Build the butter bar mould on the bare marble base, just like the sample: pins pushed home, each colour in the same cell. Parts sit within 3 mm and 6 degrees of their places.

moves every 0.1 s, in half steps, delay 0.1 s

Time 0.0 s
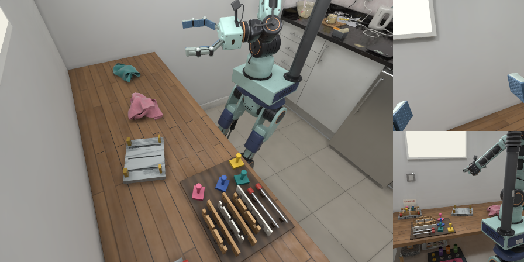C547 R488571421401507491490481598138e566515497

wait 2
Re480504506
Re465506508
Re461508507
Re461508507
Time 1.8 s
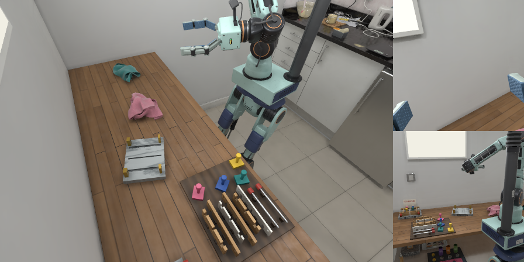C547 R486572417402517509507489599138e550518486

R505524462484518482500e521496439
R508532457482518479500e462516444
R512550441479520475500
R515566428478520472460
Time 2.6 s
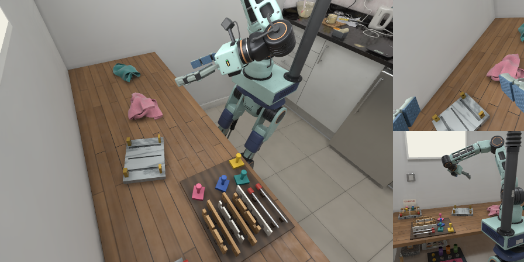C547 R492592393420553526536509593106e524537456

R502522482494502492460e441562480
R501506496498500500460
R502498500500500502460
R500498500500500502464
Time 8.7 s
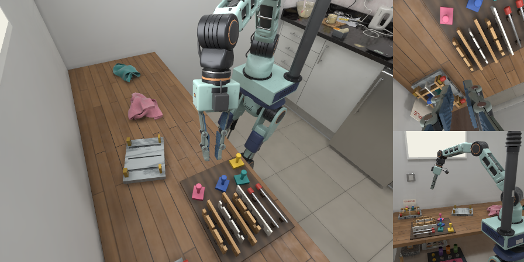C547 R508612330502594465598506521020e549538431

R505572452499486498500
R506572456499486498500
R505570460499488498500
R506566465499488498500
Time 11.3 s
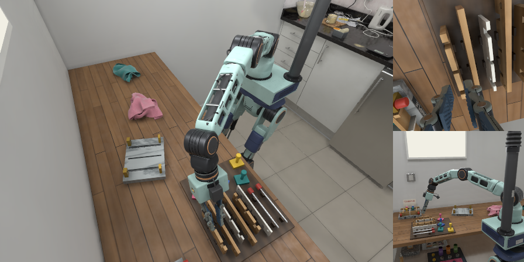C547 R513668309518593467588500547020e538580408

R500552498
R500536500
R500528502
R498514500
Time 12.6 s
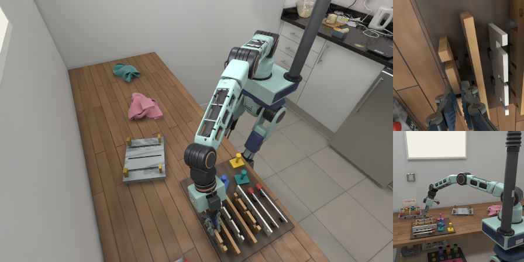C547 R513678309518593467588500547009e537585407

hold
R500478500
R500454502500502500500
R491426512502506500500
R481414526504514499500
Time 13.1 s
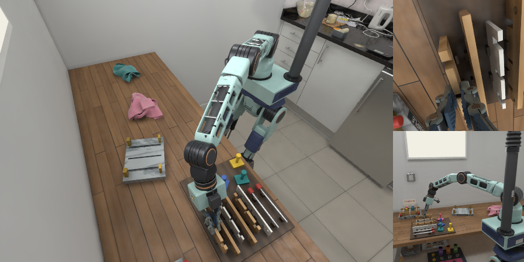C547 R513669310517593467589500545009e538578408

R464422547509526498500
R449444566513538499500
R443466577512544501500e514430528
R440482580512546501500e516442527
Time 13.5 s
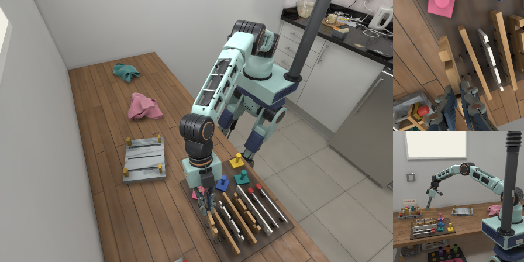C547 R502656323509595470598497519009e539561416

R438494580512548501500
R435500581510548502500
R437502582507548504500
R439500582507548504500
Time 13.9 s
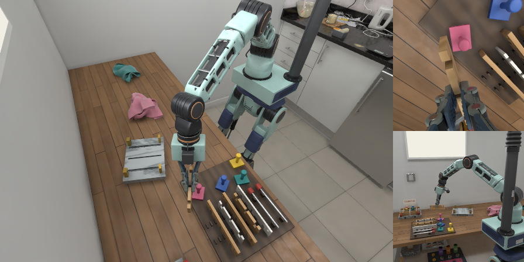C547 R490655339499597474599498487009e541552421

R438500580507548504500
R438500580505548505500
R437500582502548507500
R437498582500550508500
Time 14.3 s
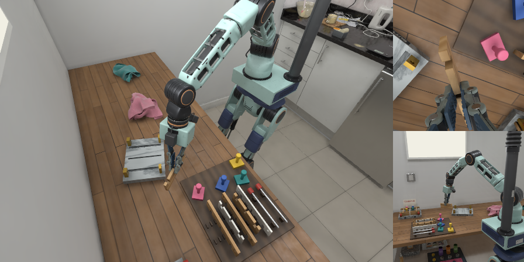C547 R476655357487597480587502451009e543546425

R437500582498548508500e513488505
R437500582498548508500
R437500582496548507500
R437500582496548509500
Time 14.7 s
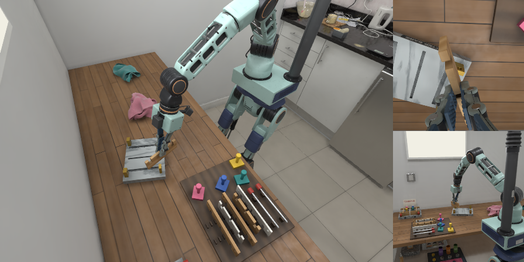C547 R462655375475596485563504422009e544544427

R437504582493548511500
R438508580493548511500
R441516576491544510500
R449526568491538510500
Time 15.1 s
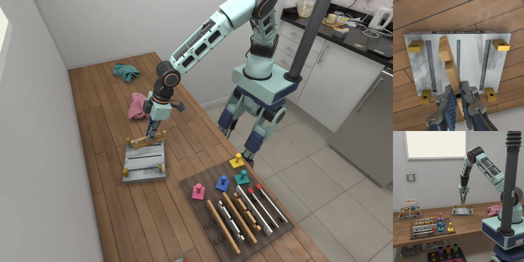C547 R448656393464593491531503405009e542545427

R466532547494526509500
R482528524497514505500
R494518507
hold
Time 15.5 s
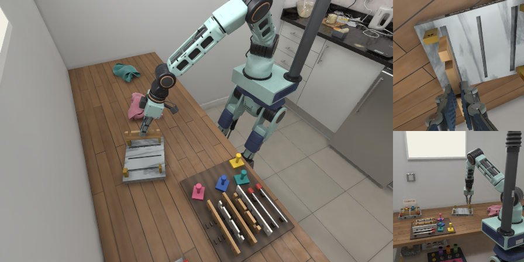C547 R442663402458591494514499401009e539547426

hold
R500498500
R500500500
R498510500
R497524497502500499500
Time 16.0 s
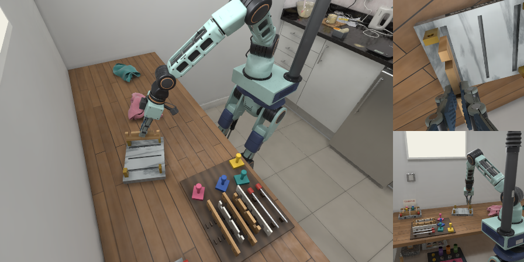C547 R442663402458590494514500401009e539548426

R497534497
R498538500
R500532502
R500524500
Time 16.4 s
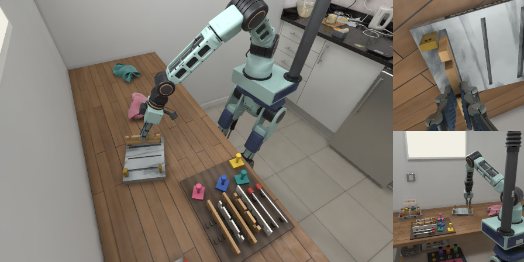C547 R441671402459591495514501401009e536552424

R500516500
R502512500
R504508501
R506504499
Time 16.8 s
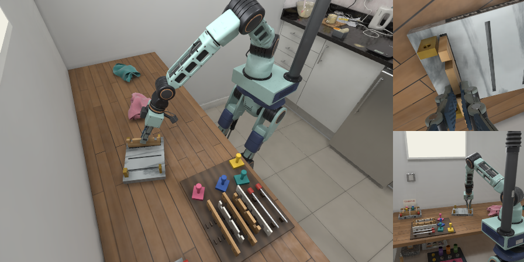C547 R441674402459591495514501401009e535554423

R504504501501500496500
R500506500502500492500
R498510500502500492500
R498512500501500494500
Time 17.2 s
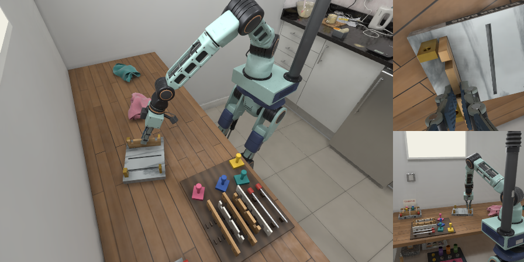C547 R441675402461592495514501401009e534555423

R500508500
hold
hold
R500502500500500498511
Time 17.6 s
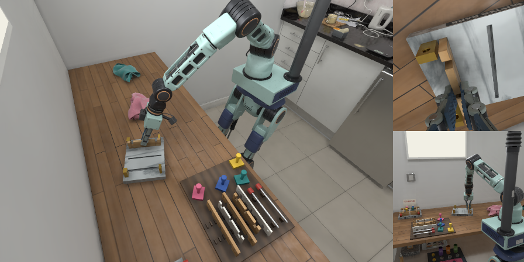C547 R441676402463593496514501401009e533556423

hold
hold
hold
R500496500
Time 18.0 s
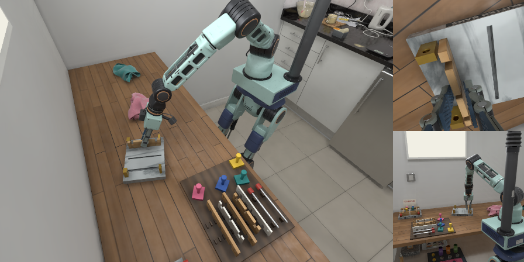C547 R441677402463593496514501401020e533556423

R500480500
R505460497500496500496
R522444478503486497500
R541436458505474495500e535464506
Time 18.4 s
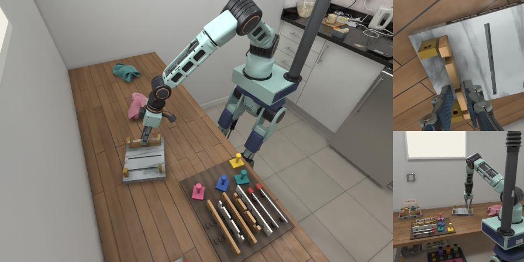C547 R442671401464593495517501401016e536551425

R557450442506466491500e534470504
R567472434507458489500
R571486428506454491500
R572494429506454491500
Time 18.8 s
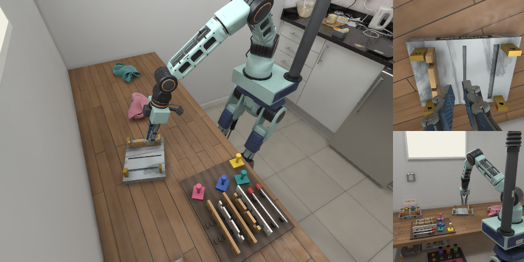C547 R455661388472595490544504410016e542546426

R574498429504454491500
R572500429502454492500
R572500429502454492500
R575500427500454492500
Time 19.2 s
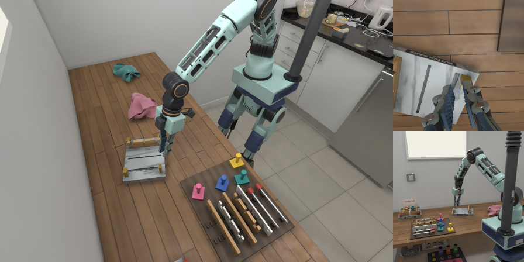C547 R472661372482597485573503432016e544545426

R573502427498454493500
R573500427497452495500e505508489
R575500427497452495500
R577500428495454495500
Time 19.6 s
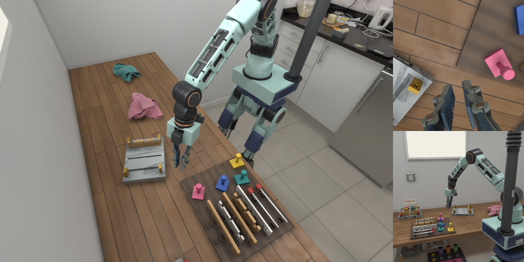C547 R488661356492598480593500462016e545547424

R572500429493454496500
R572500429492454498500
R572500429490454498500
R575500427490452498500
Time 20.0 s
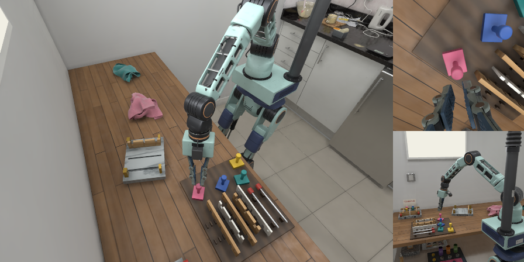C547 R507661338504597474600497502016e544550421

R573504427488454499500
R572510429488456499500
R567516434488458499500
R557524444488464499500
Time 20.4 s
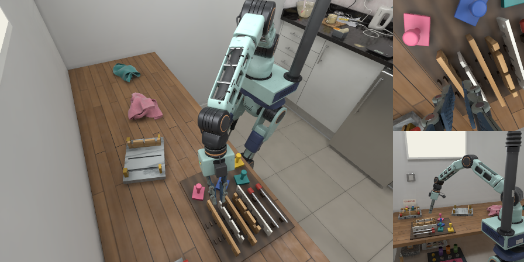C547 R522663322514594470593498536016e543558416

R540528462490476500500
R519528480494488501500
R506516493
hold
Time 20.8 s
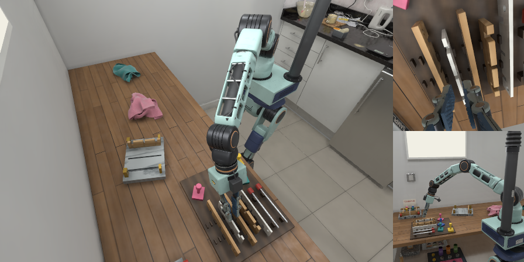C547 R528668316518593468588500547016e542563413

hold
hold
R500512500
R500526500
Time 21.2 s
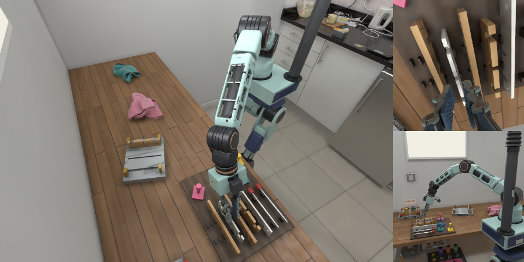C547 R528668317518593467588500547016e542564413

R500534500
R500534500e502518490
R500528500
R500522500
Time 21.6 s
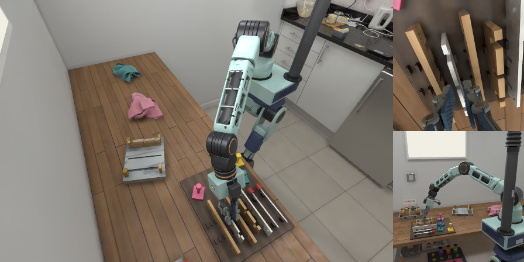C547 R528676317518593467588500547016e542568411

R498512500
hold
hold
R502500500500500500484
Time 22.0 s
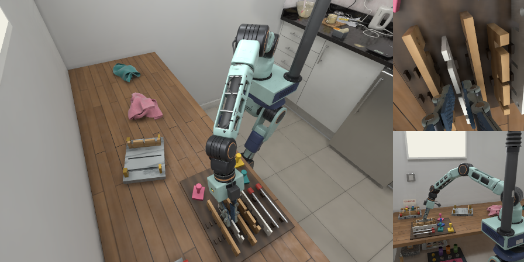C547 R528678317518593467588500547016e542569410

hold
R500500500
hold
hold
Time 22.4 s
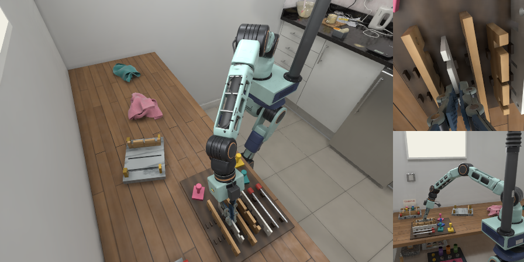C547 R528678317518593467588500547005e542569411

hold
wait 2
R500478500
R498454501500502500500
R489428510502508500500
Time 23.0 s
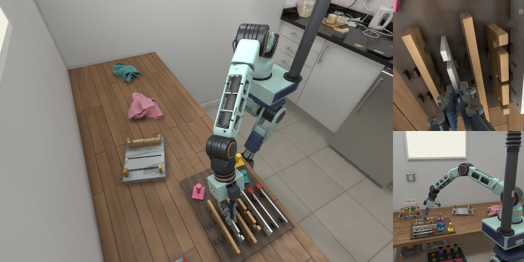C547 R528673317517593467589500546005e542565412

R479416520504514499500
R457422535508526500500
R437444551513538499500
R431466558513544499500
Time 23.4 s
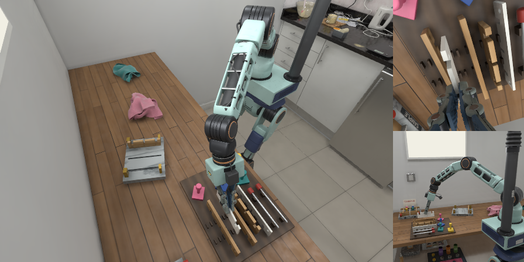C547 R521658322512594468595498532005e544554418

R426482560512546501500
R426494559510548502500
R426500560510548502500
R428502561507548504500
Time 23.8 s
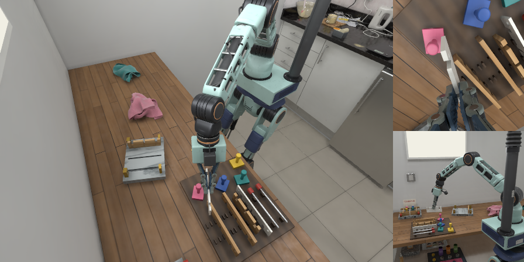C547 R505655336502596473600497496005e545549422

R426500560507548506500e514488503
R426500560505548505500e512492501
R426500560503550505500
R426500560502548507500
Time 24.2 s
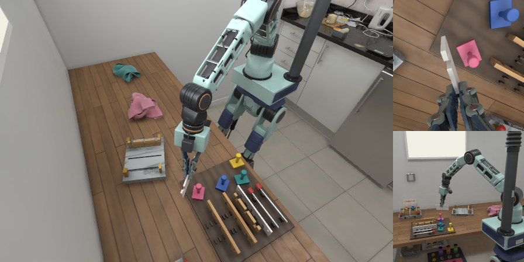C547 R488655349490597478591501459005e547546423

R426500560501548506500
R426500560498548508500
R426500560498548508500
R426500560496548509500
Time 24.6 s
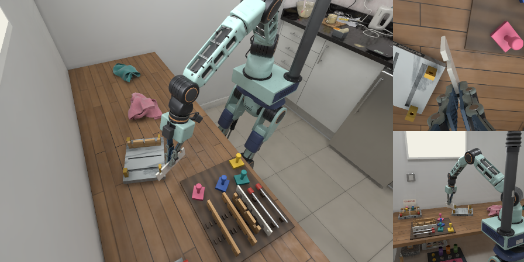C547 R472655363478596484570504429005e547546423

R428502559495546511500
R428504561493546511500
R428508561491546510500
R431518558491544510500
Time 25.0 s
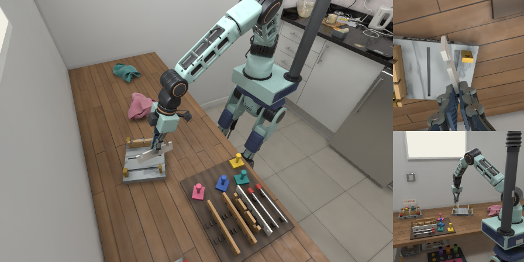C547 R456656376466594489540504409005e545548423

R437524551491540510500
R457530535494528509500
R479528520497514505500
R494518507
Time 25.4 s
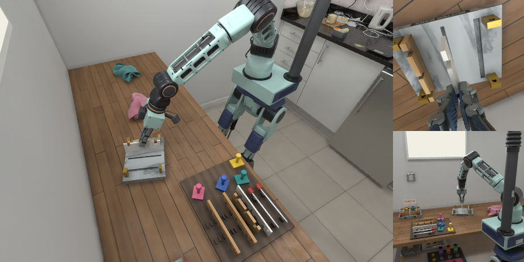C547 R444661386459591493516500401005e542553420

hold
hold
hold
R498512500
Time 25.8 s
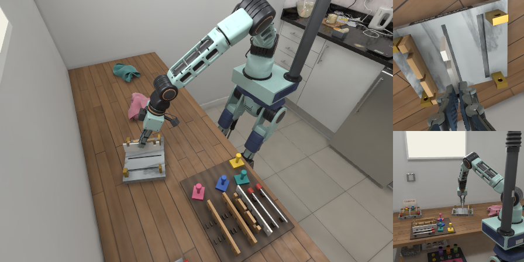C547 R444663386458590494515500401005e542553420

R498524500
R499534498502502500500e498524483
R500536498e498526483
R500532500e494520490
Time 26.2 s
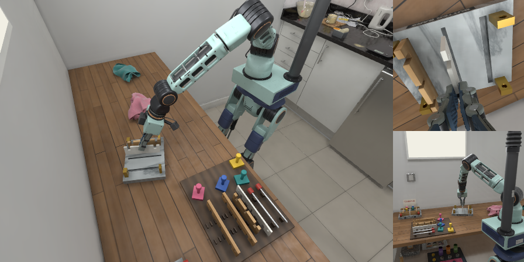C547 R443670386458591495514501401005e541558417

R500524502e495512495
R502516500e495508497
R502512499e497506497
R504508501e499502498
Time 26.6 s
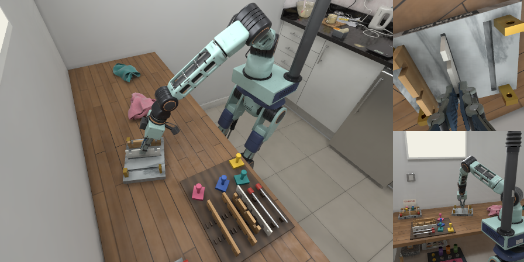C547 R444674386458591495514501401005e540560416

R504504501
R502504500501500496500
R500506500502500492500
R498510500500500492500
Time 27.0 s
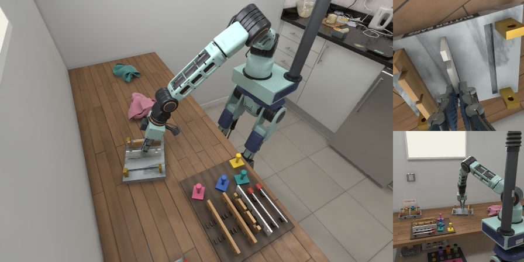C547 R444675386460592495514501401005e539560416

R498512501499500494500
R500508500
R500502500
hold
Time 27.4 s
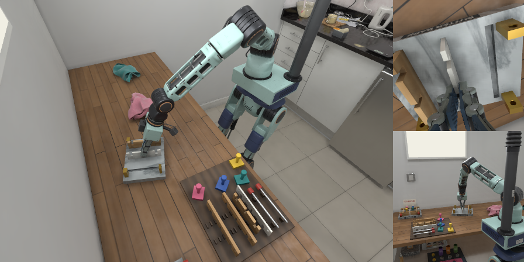C547 R444676386463593495514501401005e537562417

hold
R500502500500500500510
hold
hold
hold
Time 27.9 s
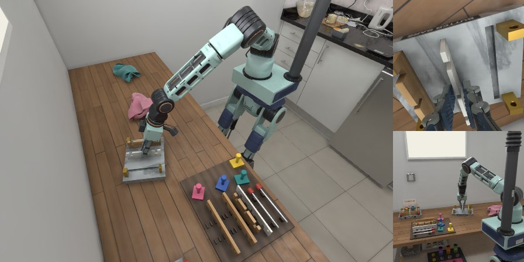C547 R444677386463593495514501401016e537562417

R500488500
R500470500
R513452491502492499504
R536440478505480495500
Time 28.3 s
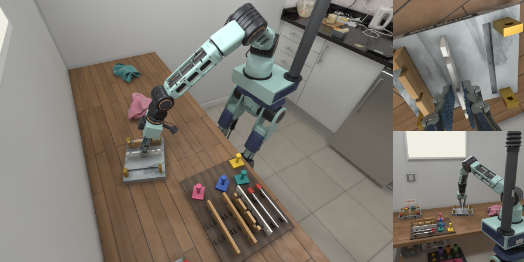C547 R444671385463593495517501401018e538558418

R560444463506468491500
R575460454508460492500
R580478449508456492500
R585492446507454489500
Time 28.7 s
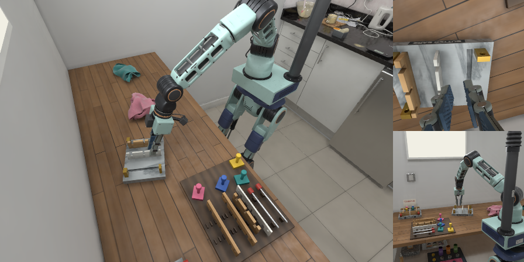C547 R462661374472595490548505413020e544549422

R584496448505454489500e517486506
R582500450504454491500e516488504
R585500446502454492500
R582500448502454492500
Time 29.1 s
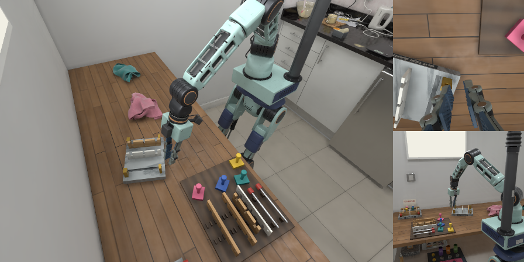C547 R479661364481597485573503432020e548546423

R582500450499454494500
R585500446498454493500
R584500448498454493500
R582500448497454495500
